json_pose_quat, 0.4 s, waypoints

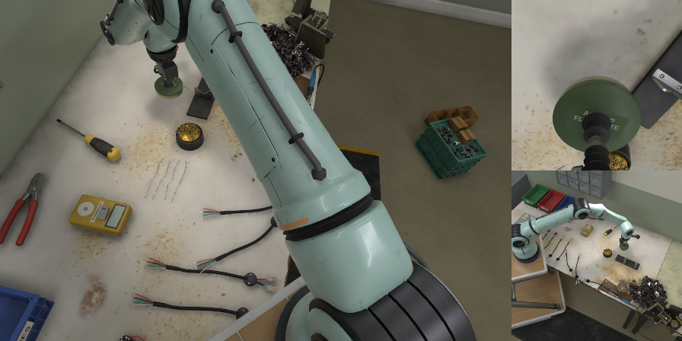R 954 -117 861, 0 0 -100, 0 -100 0, 0. Camera 316 92 1511, 40 -34 -85, -55 -83 8
{"arm": {"position": [0.954, -0.117, 0.861], "rotation": [0.001, 1.000, 0.001, 0.000], "gripper": 0.000}}

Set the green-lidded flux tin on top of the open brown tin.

{"arm": {"position": [0.916, -0.202, 0.898], "rotation": [-0.001, 0.999, -0.036, 0.000]}}
